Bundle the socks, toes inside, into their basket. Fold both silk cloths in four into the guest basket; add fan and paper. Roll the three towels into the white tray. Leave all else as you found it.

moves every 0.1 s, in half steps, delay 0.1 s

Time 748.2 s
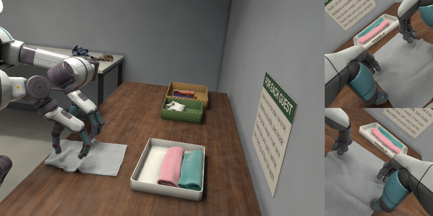C521 R431640492496600501600504498064t521516653i530600654m506600654e313572424 L433641536499600500403499525065t522484653i530400654m506399654e409604658

R556496495499498498500 L560496499500488500500
R582498495499494498500 L586496497501484502500e504488479
R589500495500494497500 L594498498501482502500e505486474
R588504493 L592502495501486502500e505488476
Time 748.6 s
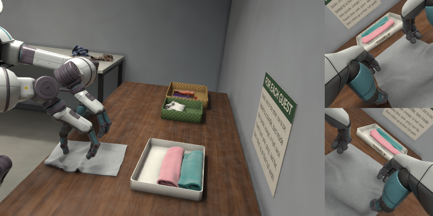C521 R443639491497600500600503500064t521516653i530600654m506600654e324571428 L445640536498600500402498517065t522484653i530400654m506399654e409602654

R585512493499500498500e564496531 L588512493e503498478
R587518492e568500536 L587518492e501502479
R587522492500500500500e566504537 L587522492497500500500e502502476
R562518493500500500500 L564518494
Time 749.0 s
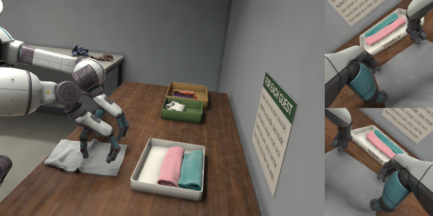C521 R460642489497600500600503501064t521516653i530600654m506600654e337571435 L463642534497600501401496513065t522484653i530400654m506399654e410601648

R529508495 L530510497499500498500
hold
hold
hold
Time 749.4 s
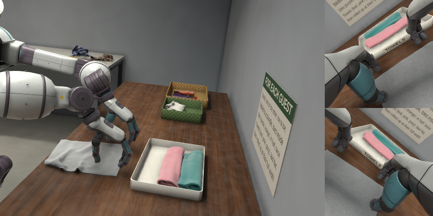C521 R467643488496600500600504501064t521516653i530600654m506600654e340572437 L469644534496600500401496513065t522484653i530400654m506399654e410602647

hold
hold
R500502500 L500502500
R500502500
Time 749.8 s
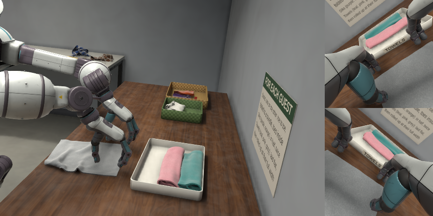C521 R466643488497600500600503501064t521516653i530600654m506600654e340572437 L469644534497600500401497513065t522484653i530400654m506399654e410602647

hold
hold
hold
R500518500 L502520499
R500536500 L500538500
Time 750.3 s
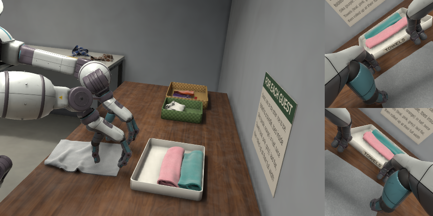C521 R466644488497600500600503501064t521516653i530600654m506600654e340572437 L469644534497600500401497513065t522484653i530400654m506399654e410602647

R500542500 L500544500
R500530500 L502530499
R500516500 L500514500
L498506501
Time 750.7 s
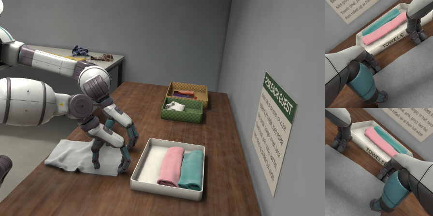C521 R467650488497600500600503501064t521516653i530600654m506600654e341575437 L469651534497600500401497513064t522484653i530400654m506399654e409606647

hold
Ri500500501 Li500501501
Rt500502501i500498501m500499501 Lt500498501i500502501m500501501
Rt500506500i500495500m500496500 Lt500495500i500505500m500505500
Rt500505500m500495500 Li500505500
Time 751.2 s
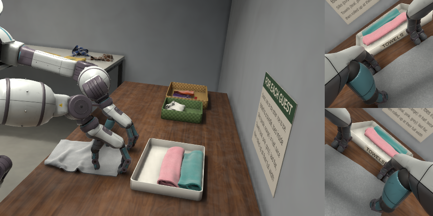C521 R466650488498600500600502501063t521516653i530600655m506600654e340575437 L469651534498600500401498513064t522484653i530400655m506400654e409606647

Rt500505500i500495500m500495500 Lt500495500m500505500
Rt500504500i500495500m500495500 Lt500496500i500505500m500504500
Rm500496500 Lt500496500i500505500m500504500
Rt500504500i500495500 Lt500496500i500505500
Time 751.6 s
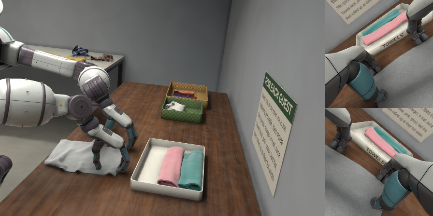C521 R467650488498600500600502501053t522522653i530596655m506593654e341575437 L469651534498600500401498513055t522479653i530403655m506406654e409606647

Rt500505500 Li500505500m500502500
Rt501517497i500489498m500495499 Lt500494499
Rt502527493i500481496m500490497 Lt501482497i500512498m500506499
Rt502522495i500484497m500491498 Lt502472493i500519496m500510498
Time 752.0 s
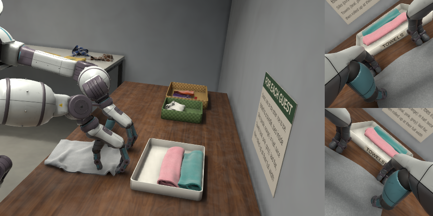C521 R466651488497600500600503501038t522531652i530589654m506589654e341575437 L469651534498600500401498513048t522475653i530406655m506408654e409606647

Rt501509498i500493499 Lt501479495i500516497
Rt499496502i500501501m500498501 Lt500492498i500507499m500506499
Rt499492503i500503502 Lt499504502i500499501
Rt499492503i500504502m500499502 Lt499508503i500497501m500501501
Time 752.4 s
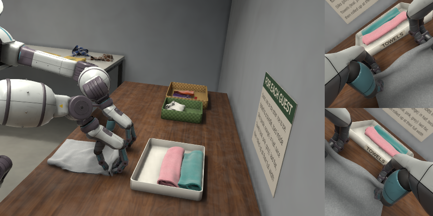C521 R466651488497600500600503501015t523545649i530578652m506582653e341575437 L469652534497600500401497513012t523453648i530423652m506418652e409606647

Rt499494502 Lt499508503i500496501
Rt499495502m500499501 Lt499507503i500497502
Rm500499500 Lt500506502m500501501
Rt500497501 Li500498501
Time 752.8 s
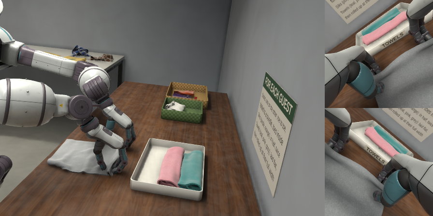C521 R466651488497600500600503501022t522538652i530580653m506581654e341575437 L469651534497600500401497513021t522461652i530420653m506419653e409606647

Rt500497501i500501501 Lt500503501i500499501
hold
Rt500499500m500499500 Lt500500501m500501500
Rt500504499i500497499m500497499 Lt500495499i500502499m500503499
Rt501509498i500494499m500496499 Lt501490498i500506498m500505499
Rt501510498i500493498m500496499 Lt501489497i500507498m500505499
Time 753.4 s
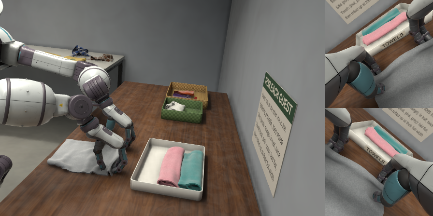C521 R466651488497600500600503501023t522537652i530581654m506580654e341575437 L469651534497600500401497513022t522462653i530420654m506420654e409606647

hold
Rt500505499i500497499m500497500 Li500503500m500502500
R500502500t500504499i500498500 Lt500497500i500502500m500502500
Ri500498500m500498500 Li500502500
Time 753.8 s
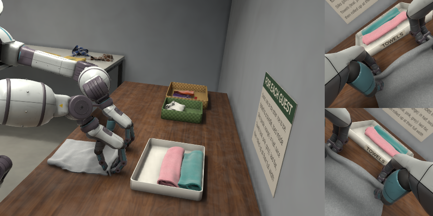C521 R466651488497600500600503501008t522547651i530574652m506575653e341575437 L469652534497600500401497513006t522453650i530427653m506426653e409606647

Ri500497500m500498500 Lt500497500i500502500m500502500
Rt500503500m500498500 Lt500496499i500503500m500502500
Rm500498500 Li500504499m500502500
Rt500504499i500497499 Lt500495499m500502500
Rt500505499i500496499m500498500 Li500504499m500502500
Rm500498500
Li500505499m500502499
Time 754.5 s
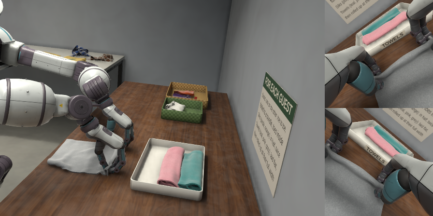C521 R466651488497600500600503501003t522548651i530572653m506572653e341575437 L469652534497600500401497513003t522451651i530428653m506429653e409606647

Rt500505498i500495499m500498499 Lt500494499
Rm500498499 Lm500502500
Lt500494498m500502500
R500498500t500506499m500498500 L500498500t500493498i500506499m500503500
R500478500500500497500e492488496 L500478500500500497500
R497452500500500493500e484476492 L497454500500500493500
R494432499499500488500t501507498i500494498m500497499 L496432498499502488500t500492498i500507498m500503499
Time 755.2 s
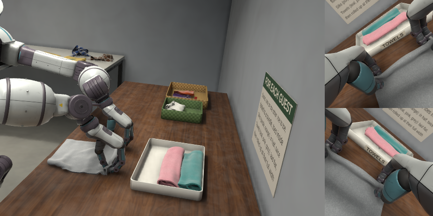C521 R466650488497600500600503501002t522549651i530572653m506570653e340575436 L469650534497600500401497513001t522451652i530429654m506431654e409606647

R491428502499502488500 L494426499499502488500
R493428500499502488500 L496428501499502488500e508462507
R496428501500502487500e479478489 L500428500501502489500t500491497i499508497m500503499
R494430499500502490500 L499432498500504490500
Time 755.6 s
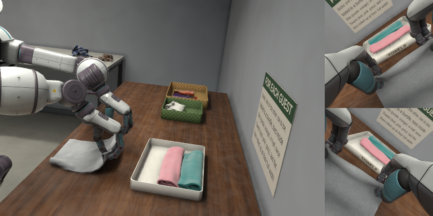C521 R465634488507600499600493500001t522549651i530572654m506570653e334569433 L468634534507600499401507514000t522451652i530429654m506432654e410597649

R494430499500504493500 L498430497500504493500
R493432498500504493500 L499432498500504493500
R494434499500504493500 L500432497500504493500e503460500
R494434499500504493500 L500434497500504493500
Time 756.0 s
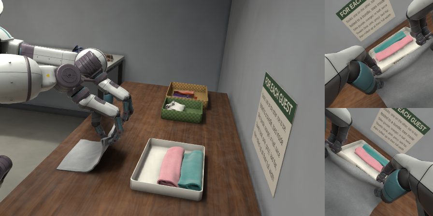C521 R464621488512599499599488498001t522549651i530572654m506570653e331566432 L469622533512599499402512516000t522451652i529429654m505432654e411592649

R494434499500504493500e489476499 L499432498500504493500
R493432500500504493500e489476499 L499436498500504493500
R497430500498504494500e493478500 L503432498500502493500
R508432497498504494500e501480504 L515430496498504494500
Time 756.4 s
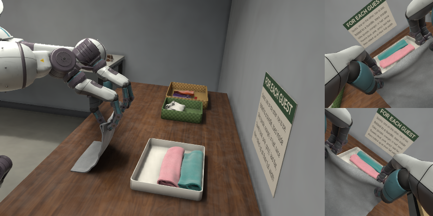C521 R463606488518598498598482495001t522549651i530572654m506570653e328561432 L469606533518598498403518519000t522451652i529429654m505432654e411583650

R521432494499504496500e510478510 L527430492499504496500
R530430493499504496500e515474513 L535430493499504496500
R531428494499504496500e518470517 L534430492499506496500
R528428494498506494500 L534430492498506494500
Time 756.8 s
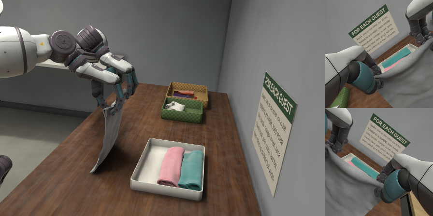C521 R467593487521598497598479492001t522549651i530572654m506570653e330558433 L473594531520598497404520521000t522451652i529429654m505432654e411577647

R530432493498506494500 L538432491498504494500
R548450491498504494500 L553450490500502493500
R567470486499500496500e542486528 L569470488500502493500e500480470
R580484486499500496500e548490534 L579484485498500494500e497484467
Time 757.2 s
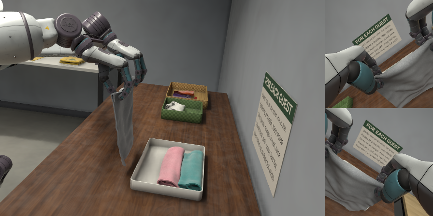C521 R475579485524597495596475489001t522549651i530572654m506570653e337552439 L483580529524597496406524524000t522450652i529429654m505432654e411570641

R580488486500500493500e548494534 L580488486498500494500
R576496487e546498533 L576496487498500494500
R570504487498500494500 L571504488500500493500
R570508487497500492500 L570508487498500491500
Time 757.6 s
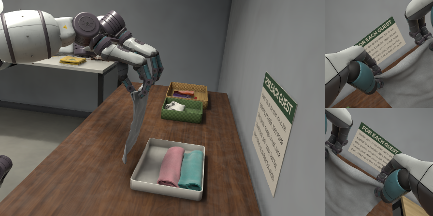C521 R490577482526596495596473490001t522549651i530572654m506570653e345551444 L498578527526596495407526524000t522450652i529429654m505432654e410568635

R564512489 L564512489
R542510493499500496500 L541510494498500494500
L516504498
hold
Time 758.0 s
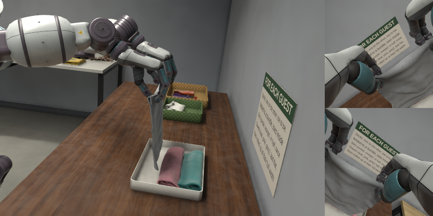C521 R503579480529596495595471490001t522549651i530572654m506570653e353553450 L511580524529595495408530524000t522450652i529429654m505432654e410569627

hold
hold
hold
hold
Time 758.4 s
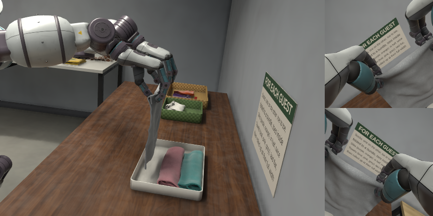C521 R502578480530595494595470490001t522549651i530572654m506570653e353553450 L510579524530595494408531524000t522450652i529429654m505432654e410569627

hold
hold
hold
hold
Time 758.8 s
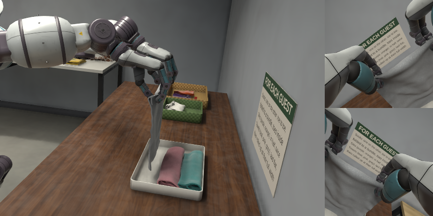C521 R502579480530595494595470490001t522549651i530572654m506570653e353553450 L510579524530595494408531524000t522450652i529429654m505432654e410569627

hold
hold
hold
hold
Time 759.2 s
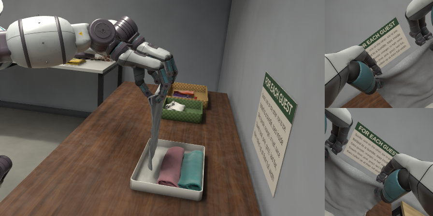C521 R502579480530595494595470490001t522549651i530572654m506570653e353553450 L510579524530595494408531524000t522450652i529429654m505432654e410569627

hold
hold
hold
hold
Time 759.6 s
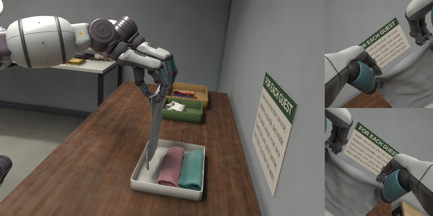C521 R502579480530595494595470490001t522549651i530572654m506570653e353553450 L510579524530595494408531524000t522450652i529429654m505432654e410569627

hold
hold
hold
hold
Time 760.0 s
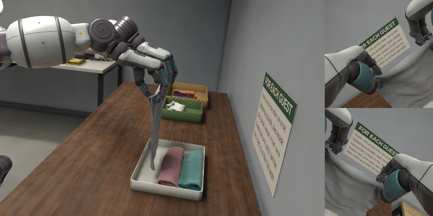C521 R502579480530595494595470490001t522549651i530572654m506570653e353553450 L510579524530595494408531524000t522450652i529429654m505432654e410569627

hold
hold
hold
hold
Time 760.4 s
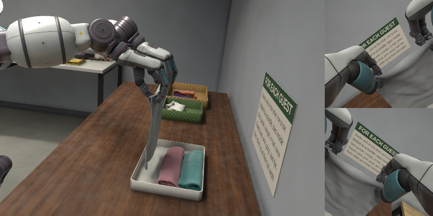C521 R502579480530595494595470490001t522549651i530572654m506570653e353553450 L510579524530595494408531524000t522450652i529429654m505432654e410569627

hold
hold
hold
hold
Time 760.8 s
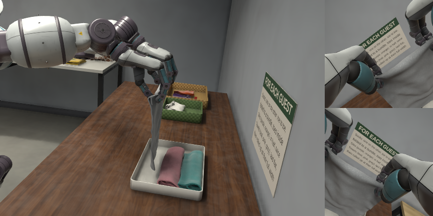C521 R502579480530595494595470490001t522549651i530572654m506570653e353553450 L510579524530595494408531524000t522450652i529429654m505432654e410569627

hold
hold
hold
hold
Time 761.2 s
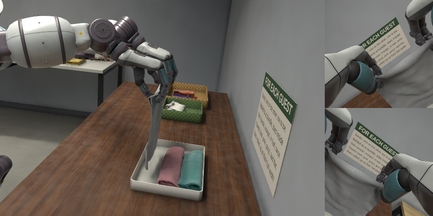C521 R502579480530595494595470490001t522549651i530572654m506570653e353553450 L510579524530595494408531524000t522450652i529429654m505432654e410569627

hold
hold
hold
hold
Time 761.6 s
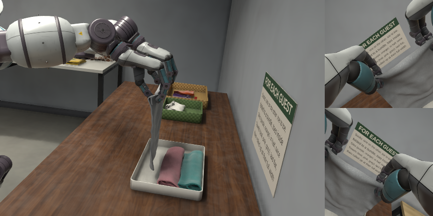C521 R502579480530595494595470490001t522549651i530572654m506570653e353553450 L510579524530595494408531524000t522450652i529429654m505432654e410569627

hold
hold
hold
hold
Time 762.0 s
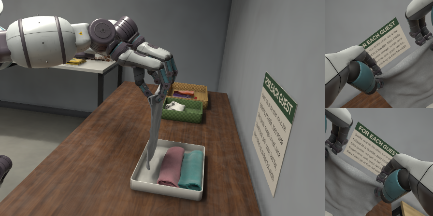C521 R502579480530595494595470490001t522549651i530572654m506570653e353553450 L510579524530595494408531524000t522450652i529429654m505432654e410569627

hold
hold
hold
hold
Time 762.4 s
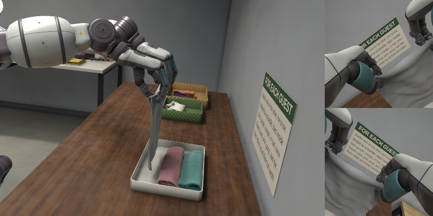C521 R502579480530595494595470490001t522549651i530572654m506570653e353553450 L510579524530595494408531524000t522450652i529429654m505432654e410569627

hold
hold
hold
hold
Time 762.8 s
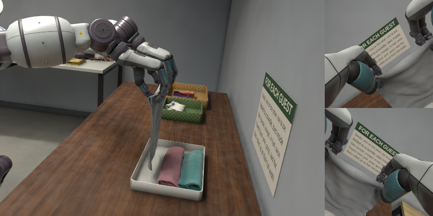C521 R502579480530595494595470490001t522549651i530572654m506570653e353553450 L510579524530595494408531524000t522450652i529429654m505432654e410569627

hold
hold
R496516501 L496516501
R493534500 L491532502
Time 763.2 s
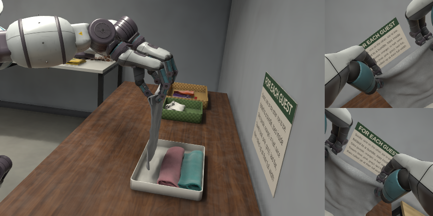C521 R502579480530595494595470490001t522549651i530572654m506570653e353554450 L510579524530595494408531524000t522450652i529429654m505432654e410569628

R491544502e489512486 L491544502e507520515
R487540503502500499500e486510485 L488542501e505518516
R468530504e473508475 L469532506e504516532
R448524507500500497500e460512465 L447524510
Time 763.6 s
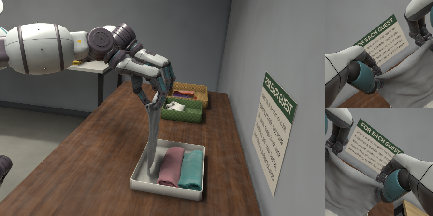C521 R500586481530595494595469490001t522549651i530572654m506570653e351556448 L508587525531595495408531524000t522450652i529429654m505432654e411573631

R436518511e450508460 L436518511499500498500
R436516511 L436518511
R443518511500500500500 L443520511500500500500
R450522510500500500500 L450520508
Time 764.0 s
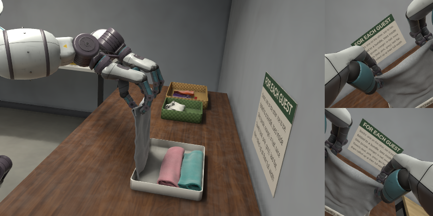C521 R487591483532595494594467490001t522549651i530572654m506570653e340558439 L495592527532595494408533524000t522450652i529429654m505432654e411578642

R453522508 L453520508500500500500
R453520508500500500500e466506478 L452520506
R450518508e466508478 L452518509
R452518509e467508480 L452518509
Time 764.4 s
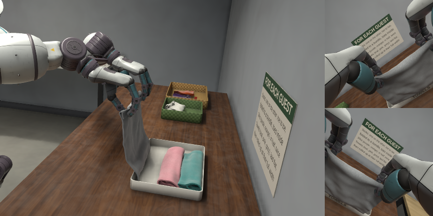C521 R479595484533594494594467490001t522549651i530572654m506570653e335560435 L487595529533594493409534524000t522450652i529428654m505432654e411581646

R452520509500498500500e468508482 L452518509502500499500
R453522508 L452524509
R452530509 L452530506
R450538508 L452538506e499516518
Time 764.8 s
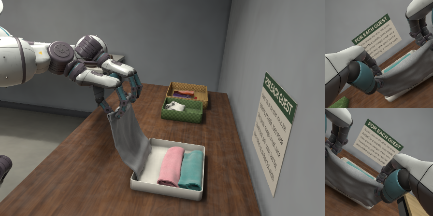C521 R469598486534594494594466490001t522549651i530572654m506570653e328562431 L477599531534594494409535524000t522450652i529428654m505432654e411583651

R452544509 L453544508e497520520
R453546508 L453544511e497522520
R453544508 L452544509e497522515
R450546508 L452546509e497524515
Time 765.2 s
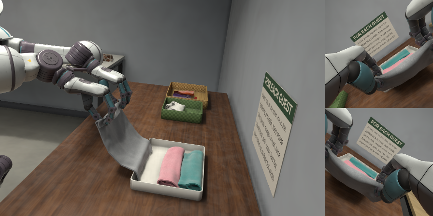C521 R458608488533594494594466490001t522549651i530572654m506570653e319568427 L466608533534594494409534524000t522450652i529428654m505432654e411589656

R452542509 L452544506e497524512
R452544509 L452544506e497526512
R453544508 L453542508e497522512
R453542508 L453544508
